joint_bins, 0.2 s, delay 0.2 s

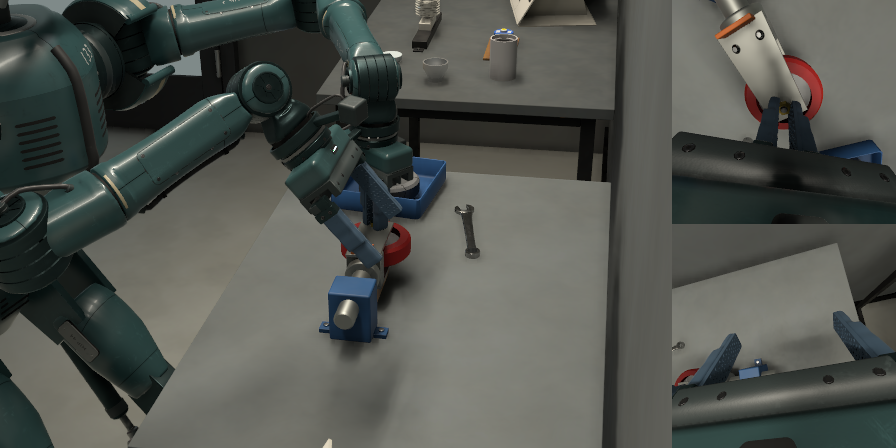R joints 89 23 -70 87 -122 82 47, 618 -60 215, 62 15 -77, 23 -97 -1, 110. L joints 102 38 -103 92 -80 85 -64, 498 180 93, -1 0 -100, -90 44 1, 13. Torso joints 256. Base. Camera 1096 -1073 804, -41 79 -46, 89 45 -3

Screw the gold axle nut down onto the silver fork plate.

128 128 128 128 128 128 128 255 125 128 132 127 127 130 42 0 129 128 128 128
